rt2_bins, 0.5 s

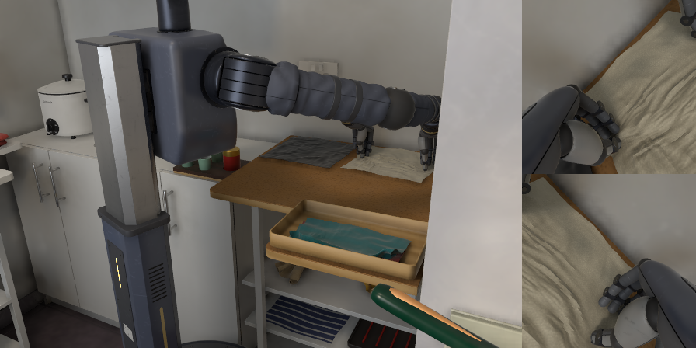R 733 -239 876, 3 -3 -100, 87 49 1, 28, tips 12 14 126, 21 57 125, 4 57 125, -13 57 122, -27 59 109. L 669 -58 875, 1 -4 -100, -99 -11 -1, 4, tips 15 -38 125, 21 -57 125, 4 -57 125, -13 -58 121, -27 -59 109. Base. Camera -555 -983 1421, 60 71 -37, 75 -66 -3

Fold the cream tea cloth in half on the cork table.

0 128 128 128 128 128 128 255 131 149 121 128 128 128 128 128 128 128 128 128 128 128 128 128 128 128 128 128 128 255 128 128 128 128 128 128 128 128 128 128 128 128 128 128 128 128 128 128
